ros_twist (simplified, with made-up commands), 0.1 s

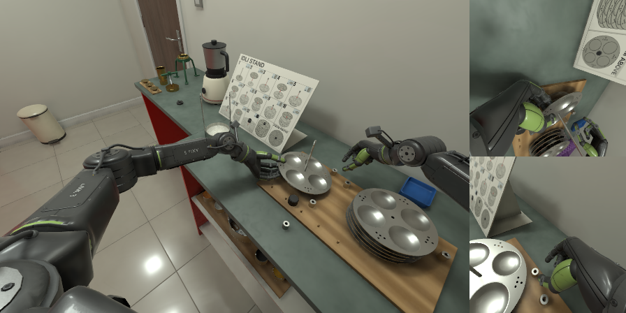R 671 -166 72, 0 41 -91, 100 -1 0, 16, tips 15 25 124, 15 68 125, 7 43 74, -10 40 66, -21 39 60. L 603 40 65, 28 -96 -3, -15 -7 99, 12, tips 15 -34 124, 22 -62 125, 4 -60 124, -12 -56 120, -27 -59 109. Base. Camera 103 29 544, 68 25 -69, 34 -94 0

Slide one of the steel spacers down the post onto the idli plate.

right_twist: {linear: {x: -0.003, y: 0.001, z: -0.007}, angular: {x: 0.00, y: 0.00, z: 0.00}}
right_gripper: {position: 0.016}
right_thumb: {thumb_x: 0.000, thumb_y: 0.000, thumb_z: 0.000}
right_index: {index_x: 0.000, index_y: 0.000, index_z: 0.000}
right_middle: {middle_x: 0.000, middle_y: 0.000, middle_z: 0.000}
right_ring: {ring_x: 0.000, ring_y: 0.000, ring_z: 0.000}
right_little: {little_x: 0.000, little_y: 0.000, little_z: 0.000}
left_twist: {linear: {x: -0.018, y: 0.053, z: -0.001}, angular: {x: 0.00, y: 0.00, z: 0.00}}
left_gripper: {position: 0.018}
left_thumb: {thumb_x: 0.000, thumb_y: 0.000, thumb_z: 0.000}
left_index: {index_x: 0.000, index_y: 0.000, index_z: 0.000}
left_middle: {middle_x: 0.000, middle_y: 0.000, middle_z: 0.000}
left_ring: {ring_x: 0.001, ring_y: -0.014, ring_z: 0.004}
left_little: {little_x: -0.001, little_y: -0.019, little_z: 0.000}
cmd_vel: {linear: {x: 0.000, y: 0.000}, angular: {z: 0.00}}
